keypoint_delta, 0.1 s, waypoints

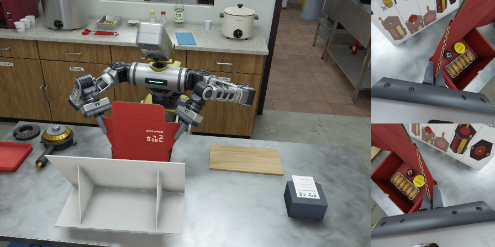R -292 767 1147, 43 78 -45, -72 0 -69, 3. L -12 769 1122, -49 79 -37, -60 1 80, 3. Base. Camera 1706, 2 53 84, 100 -3 0

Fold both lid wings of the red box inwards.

R523501519477499475463499479 L481500522517500473532500474 B500500500
